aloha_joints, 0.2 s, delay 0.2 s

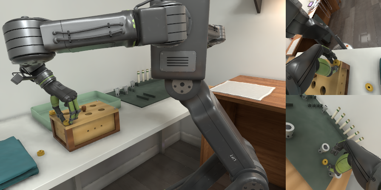R joints 104 132 -118 64 127 -53 -73, 49 -735 839, 0 0 -100, 98 -20 0, 35, tips 15 22 124, 24 72 125, 6 72 125, -10 40 66, -21 40 59. L joints 85 31 -104 83 118 -96 -130, 400 166 886, -1 -1 -100, 100 3 -1, 15, tips 15 -33 124, 24 -66 126, 6 -60 124, -10 -43 56, -22 -42 51. Torso joints 436. Base. Camera -26 768 1192, 22 -92 -31, -97 -22 -3
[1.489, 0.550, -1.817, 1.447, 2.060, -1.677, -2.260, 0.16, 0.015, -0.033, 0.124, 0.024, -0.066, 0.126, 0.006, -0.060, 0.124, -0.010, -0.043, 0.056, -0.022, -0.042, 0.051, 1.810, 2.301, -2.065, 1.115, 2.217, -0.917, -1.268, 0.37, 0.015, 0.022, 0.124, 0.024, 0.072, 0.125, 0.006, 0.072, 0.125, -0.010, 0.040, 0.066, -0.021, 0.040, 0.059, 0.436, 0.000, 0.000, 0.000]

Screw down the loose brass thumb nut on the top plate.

[1.510, 0.493, -1.850, 1.453, 1.995, -1.744, -2.425, 0.00, 0.017, -0.048, 0.119, 0.022, -0.053, 0.122, 0.006, -0.055, 0.122, -0.011, -0.042, 0.056, -0.021, -0.042, 0.051, 1.810, 2.302, -2.065, 1.117, 2.217, -0.917, -1.267, 0.37, 0.015, 0.022, 0.124, 0.024, 0.072, 0.125, 0.006, 0.072, 0.125, -0.010, 0.040, 0.066, -0.021, 0.040, 0.059, 0.435, 0.000, 0.000, 0.000]
